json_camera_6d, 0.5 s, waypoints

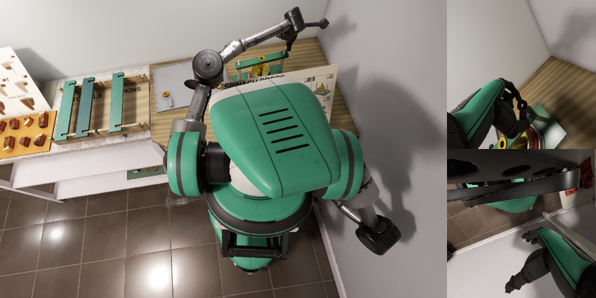R 389 223 1021, 59 80 10, -14 -2 99, 96, tips 15 -12 123, 21 106 124, 4 106 125, -13 107 122, -28 104 102. L 269 -434 965, 8 39 92, -6 92 -39, 9, tips 18 -30 106, 18 -63 108, 6 -45 63, -10 -43 56, -22 -42 51. Base. Camera 1778, -8 -40 -91
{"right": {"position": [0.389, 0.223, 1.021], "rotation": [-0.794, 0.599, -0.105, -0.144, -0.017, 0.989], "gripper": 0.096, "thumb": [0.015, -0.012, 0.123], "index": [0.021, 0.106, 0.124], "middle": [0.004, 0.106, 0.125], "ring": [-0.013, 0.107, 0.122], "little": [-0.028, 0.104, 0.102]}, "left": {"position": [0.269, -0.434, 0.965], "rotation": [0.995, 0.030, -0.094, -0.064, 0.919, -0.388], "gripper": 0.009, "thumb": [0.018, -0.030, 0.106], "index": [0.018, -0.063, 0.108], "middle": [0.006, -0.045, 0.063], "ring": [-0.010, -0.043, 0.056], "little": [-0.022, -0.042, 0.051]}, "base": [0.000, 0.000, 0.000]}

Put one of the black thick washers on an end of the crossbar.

{"right": {"position": [0.389, 0.222, 1.022], "rotation": [-0.794, 0.599, -0.105, -0.144, -0.017, 0.989], "gripper": 0.096, "thumb": [0.015, -0.012, 0.123], "index": [0.021, 0.106, 0.124], "middle": [0.004, 0.106, 0.125], "ring": [-0.013, 0.107, 0.122], "little": [-0.028, 0.104, 0.102]}, "left": {"position": [0.256, -0.422, 0.973], "rotation": [0.995, 0.029, -0.094, -0.064, 0.918, -0.390], "gripper": 0.000, "thumb": [0.018, -0.033, 0.105], "index": [0.019, -0.058, 0.105], "middle": [0.006, -0.045, 0.063], "ring": [-0.010, -0.043, 0.055], "little": [-0.022, -0.042, 0.051]}, "base": [0.000, -0.001, 0.000]}
